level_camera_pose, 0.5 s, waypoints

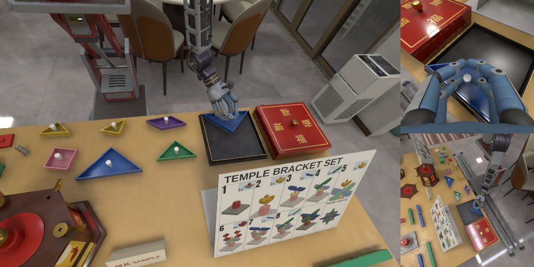R 193 569 467, 59 64 -50, -65 0 -76, 0, tips 18 -8 146, 18 7 146, -18 11 147, -18 -11 147. Base. Camera 623, 10 83 54, 99 -11 0
R548642367559564450435500424000t500500500i500500500m500500500r500500500 B500500500

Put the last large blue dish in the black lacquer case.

R548642367559564450435500424023t500489500i500513501m500509500r500491500
